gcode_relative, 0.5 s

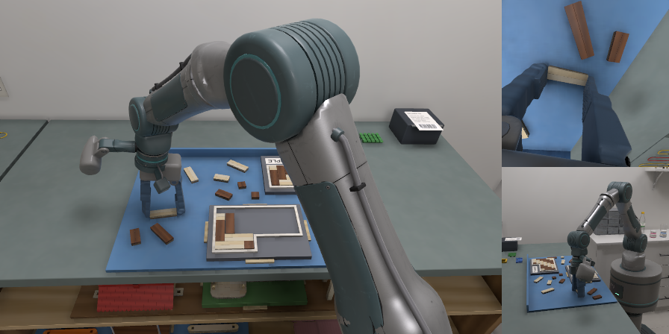R 565 276 27, 2 17 -99, 10 98 17, 60. Base. Camera -37 245 597, 75 -26 -61, -30 -95 4

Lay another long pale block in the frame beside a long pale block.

G91 G1 X-3.5 Y-6.0 Z16.1 A-0.1 B0.1 C-0.2 S57.6
